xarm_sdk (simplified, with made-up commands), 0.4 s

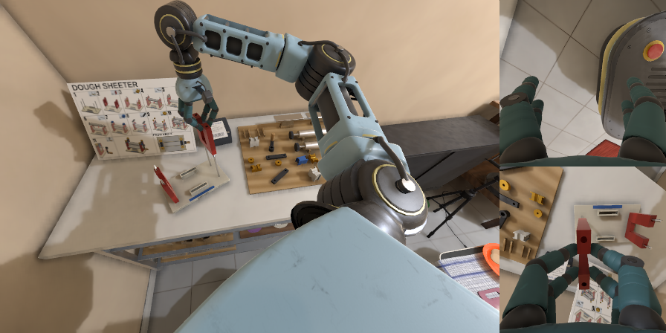R 498 -238 1052, 0 2 -100, 13 99 2, 9, tips 19 -11 130, 19 14 130, -19 14 130, -19 -11 130. L 93 290 374, 0 0 -100, 0 -100 0, 112, tips 19 66 131, 19 -66 131, -19 -66 131, -19 66 131. Base. Head -44 52. Camera 107 -53 1356, 44 -43 -78, -70 -72 0
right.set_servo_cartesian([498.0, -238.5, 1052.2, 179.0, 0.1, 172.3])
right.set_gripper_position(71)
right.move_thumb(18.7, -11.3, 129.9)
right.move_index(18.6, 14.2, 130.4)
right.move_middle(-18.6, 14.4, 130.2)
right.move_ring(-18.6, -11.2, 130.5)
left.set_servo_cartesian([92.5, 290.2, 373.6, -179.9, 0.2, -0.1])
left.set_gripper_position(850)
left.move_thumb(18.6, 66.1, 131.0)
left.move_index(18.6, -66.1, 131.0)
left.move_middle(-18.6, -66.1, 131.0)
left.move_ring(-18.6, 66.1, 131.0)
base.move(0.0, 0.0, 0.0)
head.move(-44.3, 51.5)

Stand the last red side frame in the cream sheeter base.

right.set_servo_cartesian([497.6, -238.9, 1045.9, 178.9, 0.1, 172.2])
right.set_gripper_position(0)
right.move_thumb(18.7, 9.2, 119.4)
right.move_index(18.6, -18.7, 110.0)
right.move_middle(-18.6, -18.6, 110.3)
right.move_ring(-18.6, 20.2, 109.9)
base.move(-0.1, 0.1, 0.0)
